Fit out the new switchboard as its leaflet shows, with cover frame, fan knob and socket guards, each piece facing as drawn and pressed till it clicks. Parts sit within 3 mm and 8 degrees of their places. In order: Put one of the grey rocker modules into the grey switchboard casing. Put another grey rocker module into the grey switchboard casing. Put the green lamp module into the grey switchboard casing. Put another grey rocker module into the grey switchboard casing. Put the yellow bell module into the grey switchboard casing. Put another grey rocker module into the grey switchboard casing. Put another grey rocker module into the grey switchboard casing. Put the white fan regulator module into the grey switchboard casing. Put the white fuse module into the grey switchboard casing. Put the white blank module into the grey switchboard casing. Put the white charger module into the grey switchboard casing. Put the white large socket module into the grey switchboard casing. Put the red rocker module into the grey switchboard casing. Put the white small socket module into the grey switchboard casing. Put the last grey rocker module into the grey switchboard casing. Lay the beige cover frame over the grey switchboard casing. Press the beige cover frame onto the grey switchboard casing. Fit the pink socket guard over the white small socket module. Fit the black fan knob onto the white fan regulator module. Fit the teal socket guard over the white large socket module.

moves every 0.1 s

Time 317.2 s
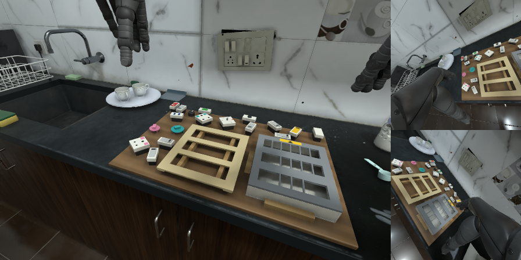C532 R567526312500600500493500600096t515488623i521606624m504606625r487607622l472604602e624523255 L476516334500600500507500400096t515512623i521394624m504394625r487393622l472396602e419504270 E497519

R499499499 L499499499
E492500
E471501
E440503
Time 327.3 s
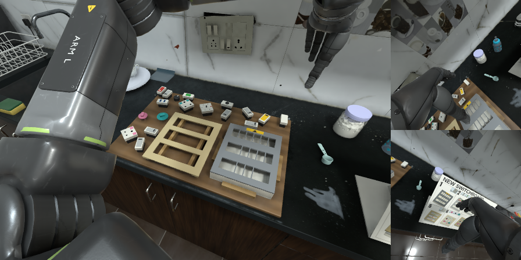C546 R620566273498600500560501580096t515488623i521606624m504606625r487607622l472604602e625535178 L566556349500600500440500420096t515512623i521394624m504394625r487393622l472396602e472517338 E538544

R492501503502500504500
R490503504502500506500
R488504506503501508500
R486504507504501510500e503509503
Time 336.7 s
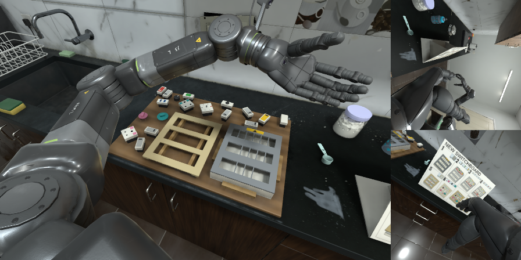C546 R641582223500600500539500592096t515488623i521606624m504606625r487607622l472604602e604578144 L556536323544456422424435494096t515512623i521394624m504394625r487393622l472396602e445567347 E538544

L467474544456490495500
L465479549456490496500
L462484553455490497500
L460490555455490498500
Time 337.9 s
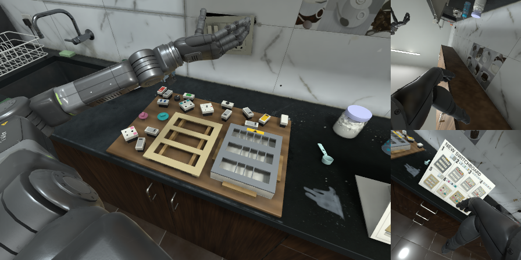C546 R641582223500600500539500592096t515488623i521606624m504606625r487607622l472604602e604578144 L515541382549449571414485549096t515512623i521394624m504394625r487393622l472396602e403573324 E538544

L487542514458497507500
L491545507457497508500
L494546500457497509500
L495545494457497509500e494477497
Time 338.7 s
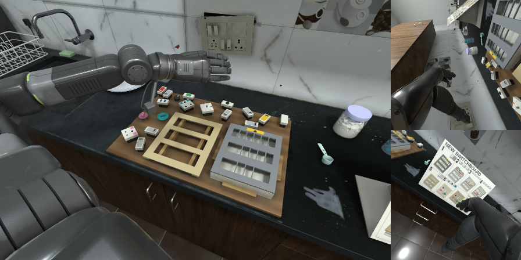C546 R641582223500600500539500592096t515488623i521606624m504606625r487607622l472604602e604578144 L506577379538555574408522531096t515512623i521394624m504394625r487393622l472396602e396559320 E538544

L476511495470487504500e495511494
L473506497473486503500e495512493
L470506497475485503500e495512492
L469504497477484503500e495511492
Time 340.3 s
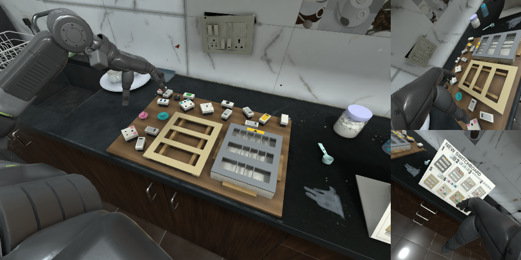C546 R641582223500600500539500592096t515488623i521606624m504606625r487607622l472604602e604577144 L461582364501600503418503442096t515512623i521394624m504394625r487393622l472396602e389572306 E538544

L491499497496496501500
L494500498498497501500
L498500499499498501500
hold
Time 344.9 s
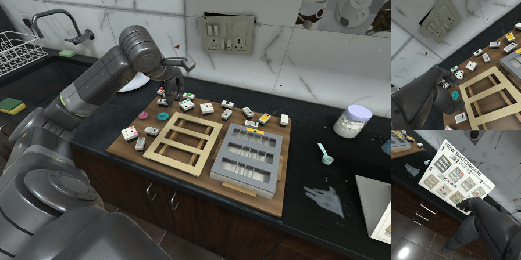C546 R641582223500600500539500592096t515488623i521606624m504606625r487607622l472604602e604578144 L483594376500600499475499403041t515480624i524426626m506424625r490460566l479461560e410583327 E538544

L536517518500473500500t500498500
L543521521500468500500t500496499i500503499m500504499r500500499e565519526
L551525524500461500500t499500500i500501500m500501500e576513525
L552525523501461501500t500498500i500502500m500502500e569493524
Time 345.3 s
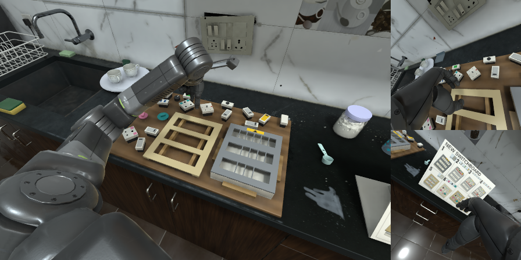C546 R641582223500600500539500592096t515488623i521606624m504606625r487607622l472604602e604578144 L500603384501600498523498403036t515479624i524429625m506428625r490460566l479461560e435590338 E538544

L549523522501464501500t500501500i500499500m501500500e558475523
L542521522501466501500e553466520
L540523521500466500500m500499500e559472512
L539524520501467500500e566483502
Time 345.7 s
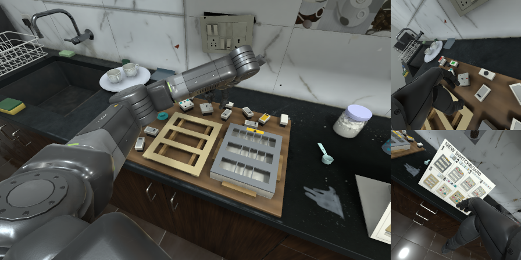C546 R641582223500600500539500592096t515488623i521606624m504606625r487607622l472604602e604578144 L518612393500600499566499425036t515479624i524428625m506428625r490460566l479461560e459579346 E538544

L533524516501473500500
L526525512501479500500
L514520507500488499500
L505514503500495499500
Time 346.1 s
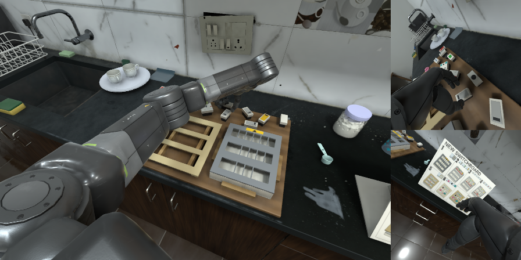C546 R640582223500600500539500592096t515488623i521606624m504606625r487607622l472604602e603578144 L527620398500600499583500444037t515479624i524428625m506428625r490460566l479461560e480578344 E538544

L500507501
hold
hold
L499500500500500500500
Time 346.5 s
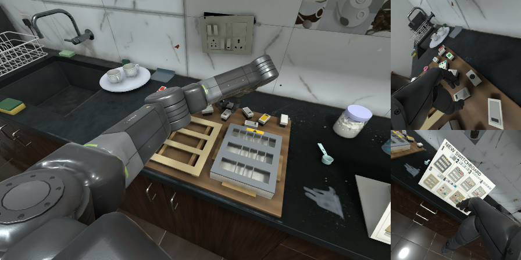C546 R640582223500600500539500592096t515488623i521606624m504606625r487607622l472604602e604578144 L527622398500600500583500444037t515479624i524428625m506428625r490460566l479461560e481578343 E538544

hold
hold
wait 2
L497499499
hold
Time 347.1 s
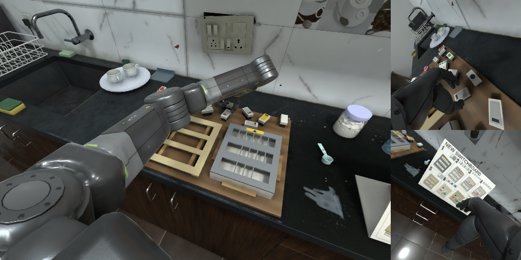C546 R640582223500600500539500592096t515488623i521606624m504606625r487607622l472604602e604578144 L527622398500600500583500444037t515479624i524428625m506428625r490460566l479461560e481578343 E538544

hold
hold
L499502500
L498505499
L498508499
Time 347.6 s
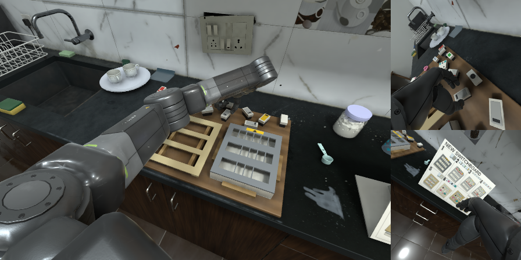C546 R640582223500600500539500592096t515488623i521606624m504606625r487607622l472604602e604578144 L527623398500600500583500445037t515479624i524428625m506428625r490460566l479461560e480579343 E538544

L498510500
L499509500
L500506500
L499502500501499499500
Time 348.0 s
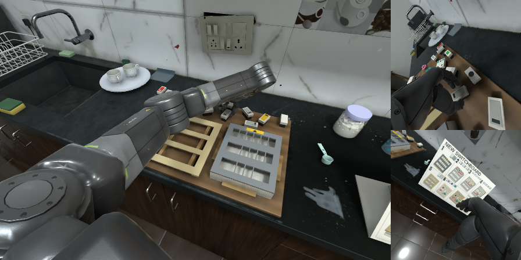C546 R640582223500600500539500592096t515488623i521606624m504606625r487607622l472604602e604578144 L527626398500600499583500445037t515479624i524428625m506428625r490460566l479461560e481581342 E538544

hold
L498500500500500500500
hold
hold
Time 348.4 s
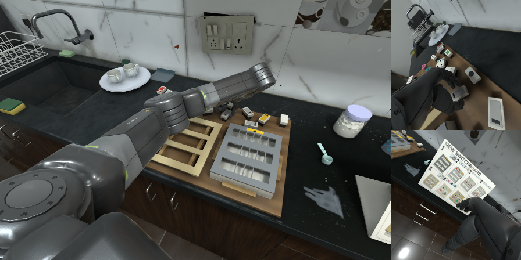C546 R640582223500600500539500592096t515488623i521606624m504606625r487607622l472604602e604578144 L527627398500600500583500445037t515479624i524428625m506428625r490460566l479461560e480581342 E538544

Lt500496500i500504500m500505500
hold
Lt500496500i500504500
L499499501t500497500i500504500m500505500
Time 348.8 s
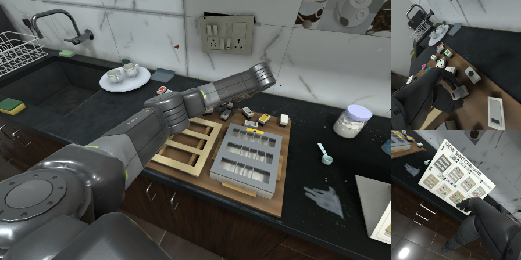C546 R640582223500600500539500592096t515488623i521606624m504606625r487607622l472604602e604578144 L527627398500600500583500445028t515475624i524432625m506432625r490460566l479461560e480581342 E538544

Lt500497500i500504500
Lt500497500i500504500m500505500
Lt500497500i500504500m500505500
Lt500501500i500504500m501500500
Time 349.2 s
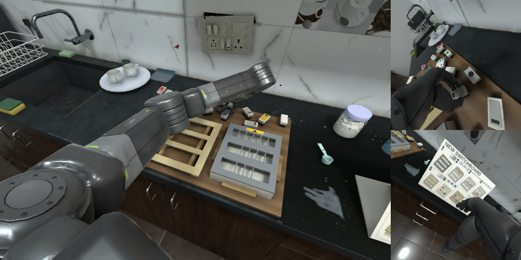C546 R640582223500600500539500592096t515488623i521606624m504606625r487607622l472604602e604578144 L527627398500600500583500445022t515474624i524437625m506437626r490460566l479461560e480581342 E538544

Li500502500m500499500
Lt501491498i499502499m500504498l500500499
Lt502481495i499506498m499509497r500500497l500500498
Lt502476493i498509497m499511496l501500497
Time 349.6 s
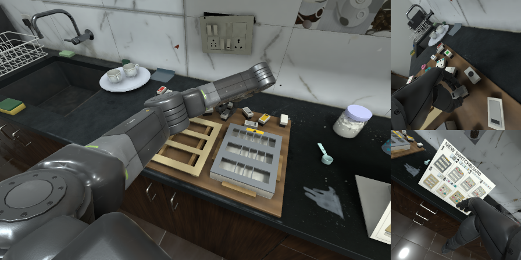C546 R640582223500600500539500592096t515488623i521606624m504606625r487607622l472604602e604578144 L527627398500600500583500445020t515472624i524437625m506438625r490460564l479461558e480581342 E538544

L499496500i499510496r500500497
L499490499500501500500i498511496m500511495r500500497l501499497
L501480497500506500500r500500497
L504469494500514500500r500500497l500500498
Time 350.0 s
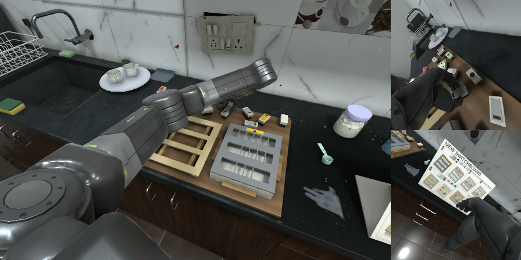C546 R640582223500600500539500592096t515488623i521606624m504606625r487607622l472604602e604578144 L527621397500600500580500440019t515472624i523438625m507438625r491460560l479460555e479580343 E538544

L507467490500523499500r500500497l500500498
L509475485500532499500e473493508
L512486482500540500500e469496507
L514494480500545500500i499510497r499499498l500499498e468499505
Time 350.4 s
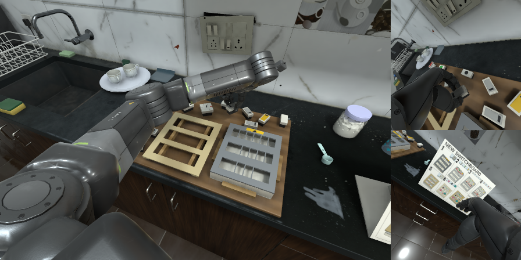C546 R640582223500600500539500592096t515488623i521606624m504606625r487607622l472604602e604578144 L532612391500600501543500410019t515472624i523438625m507438625r491460558l479460553e469577346 E538544

L515498479499547500500e468501503
L514499478499547500500e469500502
L514500478500547500500r500498499l500499499e470499501
L515500479500548499500
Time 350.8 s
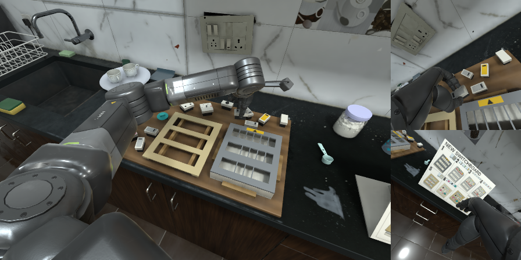C546 R641582223500600500539500592096t515488623i521606624m504606625r487607622l472604602e604578144 L539612382499600501478500402019t515472624i523438625m507438625r490459556l478459551e457577347 E538544

L515500480499547499500
L515500479499547499500
L515500479499548499500
L516499479499548499500
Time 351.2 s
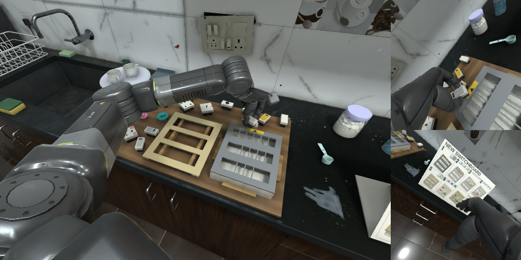C546 R641582223500600500539500592096t515488623i521606624m504606625r487607622l472604602e604578144 L545612373499600500422500438019t515472624i523438625m507438625r490458556l478459551e450577346 E538544

L516499480499548499500
L516499480499548499500
L515499481499546499500
L515499481499544499500
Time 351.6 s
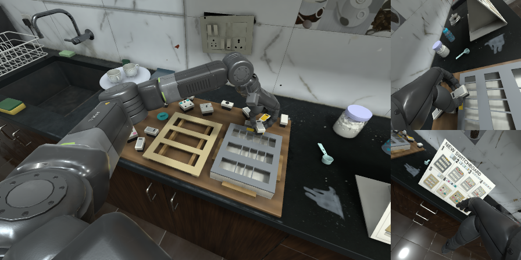C546 R641582223500600500539500592096t515488623i521606624m504606625r487607622l472604602e604578144 L552612364500600500400500499019t515472624i523438625m507438625r490458556l478459551e453577346 E538544

L513501484500537499500
L509504487500529500500e523499500
L505506492500519500500
L502506496500510500500
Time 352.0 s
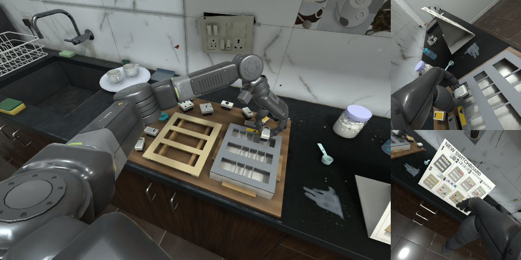C546 R640582223500600500539500592096t515488623i521606624m504606625r487607622l472604602e604578144 L556614360500600500406500535019t515472624i523438625m507438625r490458556l478459551e462578346 E538544

L500505499500504500500
hold
L499501500
hold
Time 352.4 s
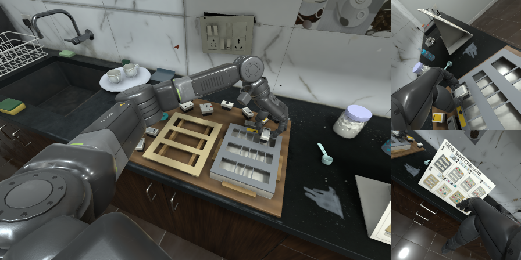C546 R641582223500600500539500592096t515488623i521606624m504606625r487607622l472604602e604578144 L556616360500600500407500537019t515472624i523438625m507438625r490458556l478459551e463578346 E538544

hold
hold
L499500500499500499500
L499500499499500498500
L499501499499501497500
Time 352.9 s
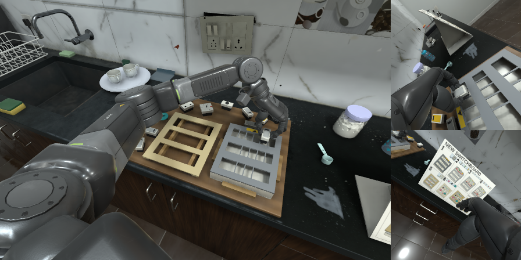C546 R641582223500600500539500592096t515488623i521606624m504606625r487607622l472604602e604578144 L556616359501600499407501537019t515472624i523438625m507438625r490458556l478459551e462579346 E538544

L499501499499501497500
L499502499
L499504500500500499500
L499505500
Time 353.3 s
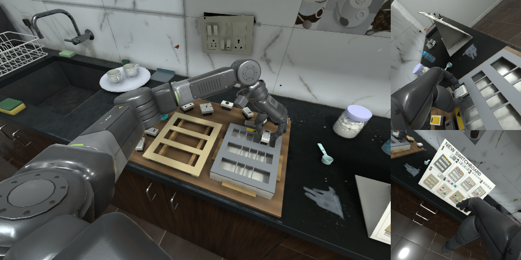C546 R641582223500600500539500592096t515488623i521606624m504606625r487607622l472604602e604578144 L556617359504600499407504538019t515472624i523438625m507438625r490458556l478459551e461580346 E538544

L499505501t501478493r500499500
L499503501
hold
hold
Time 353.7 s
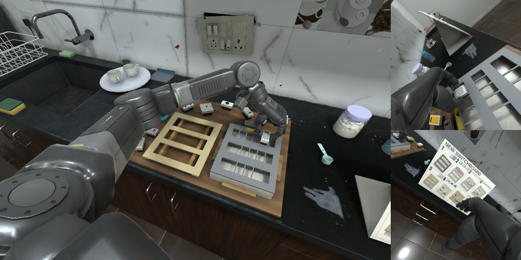C546 R641582223500600500539500592096t515488623i521606624m504606625r487607622l472604602e604578144 L556618359504600499407504538019t515472624i523438625m507438625r490457556l478459551e461581346 E538544

L499502500t502471489i498513496m499514494
L499504500t502469488i498514495m499515493
L499506500t502468487i498515495m499516493
L499507500
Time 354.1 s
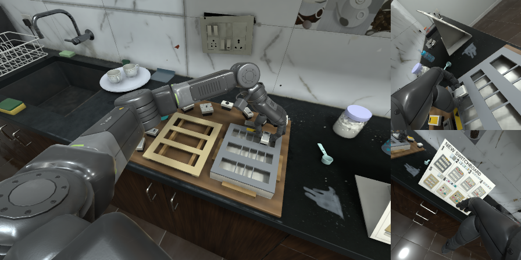C546 R641582223500600500539500592096t515488623i521606624m504606625r487607622l472604602e604578144 L556619359504600499407504538019t514471624i523438625m507438625r490457556l478459551e461581346 E538544

L499508500
L499507501
L499508501
L499510500500500501500
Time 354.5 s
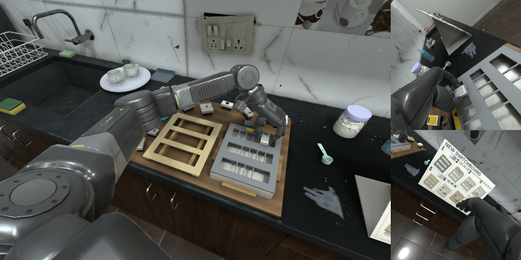C545 R641582223500600500539500592096t515488623i521606624m504606625r487607622l472604602e604578144 L556621359504600499407504538018t514471624i524438625m507438625r490457556l478459551e462582346 E538544

L499511500
L499513500
L499514501
L499514501
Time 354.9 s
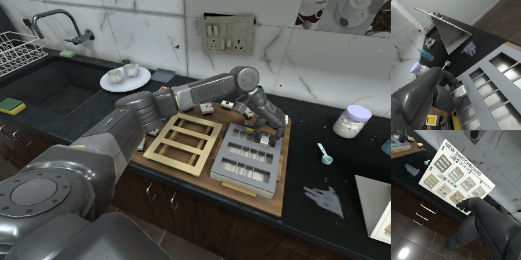C545 R641582223500600500539500592096t515488623i521606624m504606625r487607622l472604602e604578144 L557622359504600500407504538018t514471624i524438625m507438625r490457556l478459551e462583345 E538544

L499514500
L499516500t504469487
L499518501
L499520501
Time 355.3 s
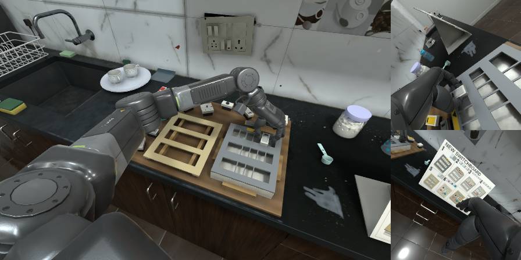C545 R641582223500600500539500592096t515488623i521606624m504606625r487607622l472604602e604578145 L557622360505600500407504537018t515472624i524439625m507439624r490457556l478459551e462583346 E538544

L501501502500500500500
L499500501500500501500
hold
L499502501
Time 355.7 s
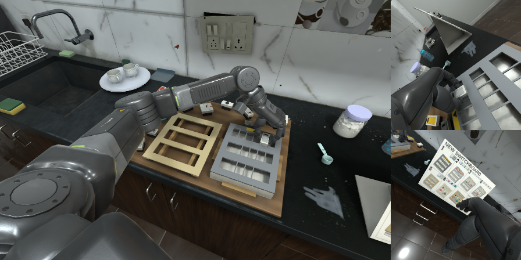C546 R641582223500600500539500592096t515488623i521606624m504606625r487607622l472604602e604578144 L556622359504600500407504538019t515472624i524439625m507439625r490457556l478459551e461583345 E538544

hold
hold
L498502500499500501500t503471489i498513495m498514494
L498501500t501486497i499506498m499506498
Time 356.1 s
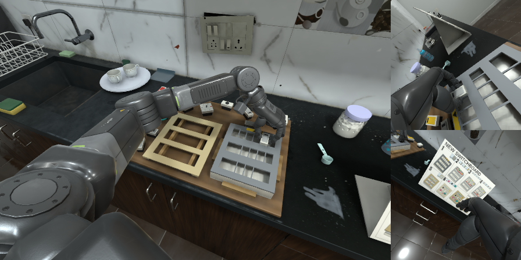C546 R641582223500600500539500592096t515488623i521606624m504606625r487607622l472604602e604578144 L556622359504600499407504538019t515472624i524439625m507438625r490457556l478459551e462583345 E538544

Lt500501500i500499500m501500500
Lm501499500
Lt500501500i500498500m500498500
L499500501t500502500i500498500m500498500
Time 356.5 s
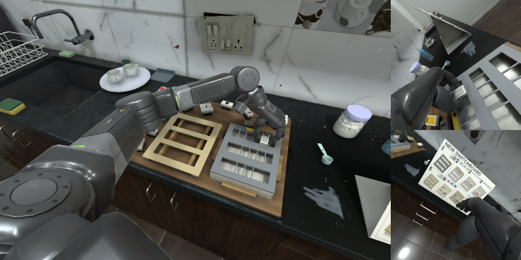C546 R640582223500600500539500592096t515488623i521606624m504606625r487607622l472604602e604578144 L556622359503600499407503538023t515474624i524436625m507436625r490457556l478459551e461583345 E538544

L499495501t500504500i500497500m500497500
L499488502t500506500i500492500m500491500r500502503l500500503
L498482508500496500500t501504500m499493500r500503504l500501503
L497480516500492500500t501501500r500502506l501502506
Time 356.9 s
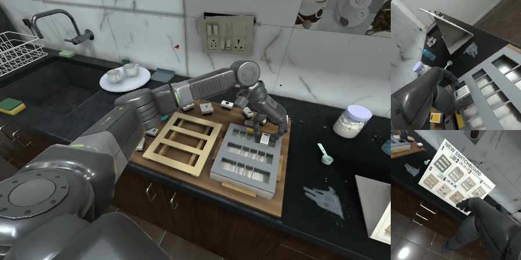C546 R641582223500600500539500592096t515488623i521606624m504606625r487607622l472604602e604578144 L556617361503600499406503534036t515479624i524429625m507428625r490459559l478459553e462581345 E538544

L495486529500486501500l500501504
L494494540500480501500r500500502l500500503
L492499552500473501500r500500502l500500502
L491500558500470501500r500500502
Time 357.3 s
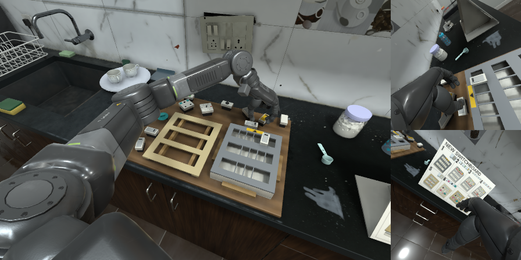C546 R640582223500600500539500592096t515488623i521606624m504606625r487607622l472604602e604578144 L553615378501600499400501504036t515479624i524428625m506428625r490460563l478460558e461578346 E538544

L491503558500471502500
L493506553500473502500r500500502l500500501e509490501
L494513541500478501500
L495517530501484501500
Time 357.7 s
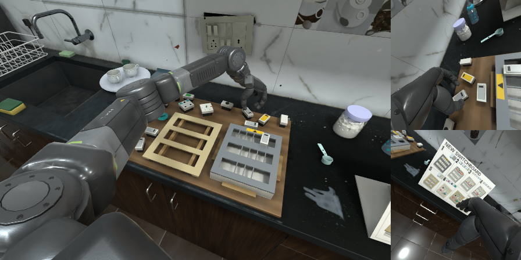C546 R641582223500600500539500592096t515488623i521606624m504606625r487607622l472604602e604578144 L550619398500600498405499470036t515479624i524428625m506428625r490460565l478460559e464575347 E538544

L497517517501491501500
L499511508501496500500l501501501
L499505502
hold
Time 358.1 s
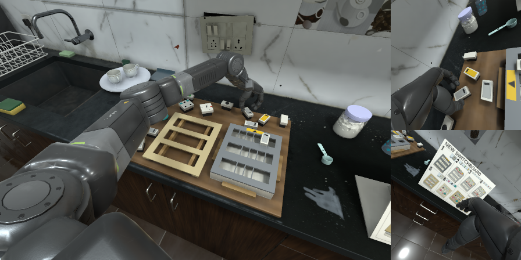C546 R641582223500600500539500592096t515488623i521606624m504606625r487607622l472604602e604578144 L549623401499600499407499464036t515479624i524428625m506428625r490460566l479461560e466576346 E538544

hold
L499502500
L499504501501500499500
L499507501
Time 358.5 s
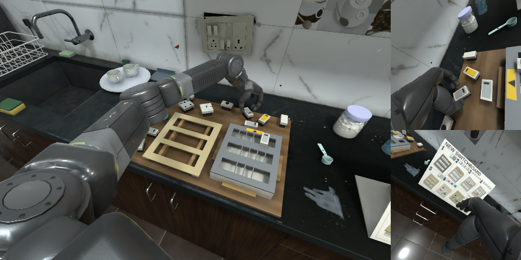C546 R641582223500600500539500592096t515488623i521606624m504606625r487607622l472604602e604578144 L549624401500600500407500464036t515479624i524428625m506428625r490460566l479461560e466577346 E538544

L499508500
L499508500
L499506500
hold
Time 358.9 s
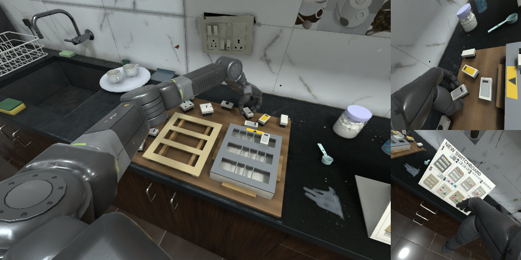C546 R641582223500600500539500592096t515488623i521606624m504606625r487607622l472604602e604578144 L549627401500600500407500464036t515479624i524428625m506428625r490460566l479461560e466579346 E538544

hold
hold
Lt500496500i500504500m500505500
hold
Li500504500m500505500
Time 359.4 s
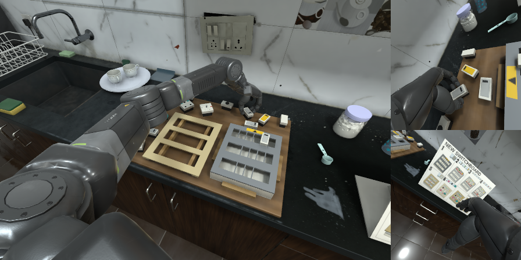C546 R641582223500600500539500592096t515488623i521606624m504606625r487607622l472604602e604578144 L549627401500600500407500464029t515475624i524431625m506432625r490460566l479461560e466579346 E538544

Lt500497500i500504500m500505500
Li500504500m500505500
Lt500497500i500504500m500505500
Lt499497500i500505500m500505500
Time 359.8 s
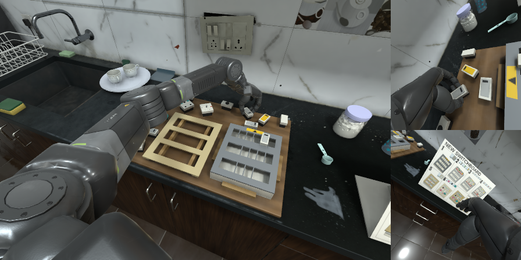C546 R641582223500600500539500592096t515488623i521606624m504606625r487607622l472604602e604578144 L549627401500600500407500464023t516474624i524436625m506437626r490460566l479461560e466579346 E538544

L499499500t499501500m500499500
Lt500497500i500501500m500502499
Lt501487497i499504498m499506497r500500498l500499498
Lt502478494i498508497m499511496r500500497l501500497
